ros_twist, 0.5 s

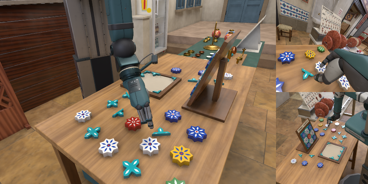R 618 -44 66, 16 25 -96, 88 -47 2, 15, tips 15 25 125, 15 68 125, 7 44 74. Base. Camera 954 -259 392, -77 41 -49, 48 87 -4

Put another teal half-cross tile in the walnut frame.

twist: {linear: {x: 0.011, y: 0.028, z: -0.064}, angular: {x: 0.00, y: 0.00, z: 0.06}}
gripper: {position: 0.006}
thumb: {thumb_x: 0.000, thumb_y: 0.012, thumb_z: -0.002}
index: {index_x: 0.000, index_y: -0.012, index_z: -0.002}
middle: {middle_x: 0.000, middle_y: 0.000, middle_z: -0.002}
cmd_vel: {linear: {x: 0.000, y: 0.000}, angular: {z: 0.000}}
